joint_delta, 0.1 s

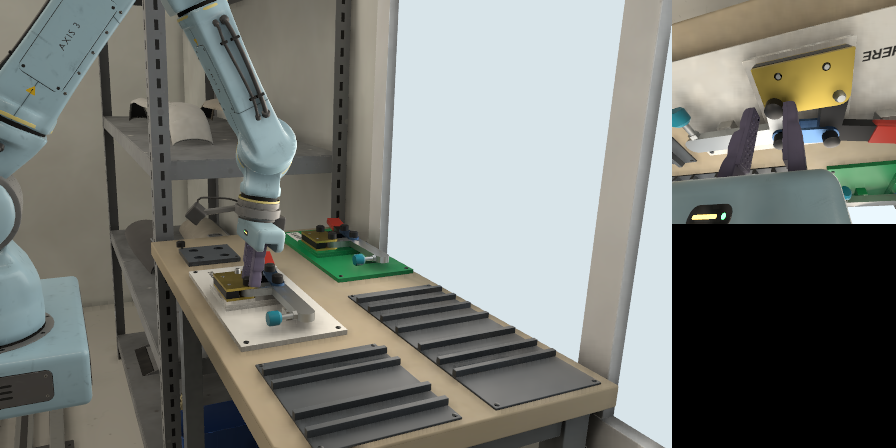R joints -1 28 -3 128 -8 38 -14, 424 -14 46, -14 0 -99, 0 100 0, 26. Torso joints 529. Base. Camera 160 -897 352, 41 88 -24, 91 -42 3

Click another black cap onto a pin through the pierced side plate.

R494486502498489519492500 B500500500
